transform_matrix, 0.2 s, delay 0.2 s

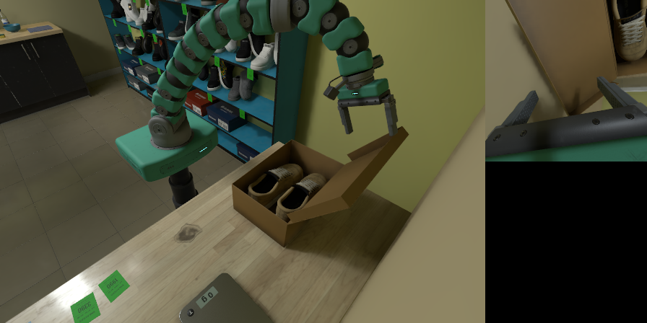R 719 221 374, 46 3 -89, -88 12 -45, 110. Camera 891 -386 750, -55 51 -66, 69 72 -3
matrix: -0.099 -0.883 0.459 0.719 -0.992 0.124 0.026 0.221 -0.080 -0.452 -0.888 0.374; gripper: 0.110

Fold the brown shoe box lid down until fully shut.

matrix: 0.034 -0.894 0.446 0.759 -0.999 -0.027 0.022 0.226 -0.008 -0.447 -0.895 0.316
